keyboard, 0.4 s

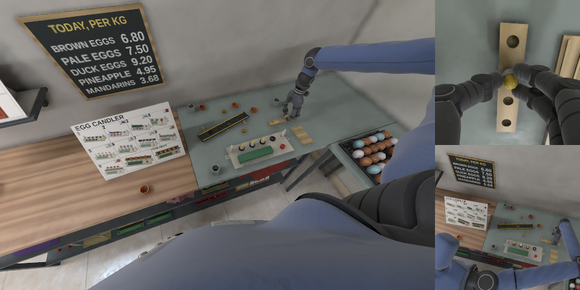R 437 746 720, 0 100 0, 33 0 -94, 10, tips 0 -16 176, 15 16 177, -15 17 177. Base. Head -14 56. Camera 789, 0 83 55, 100 0 0

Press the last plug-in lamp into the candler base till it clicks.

> a27 r50 s38 x10
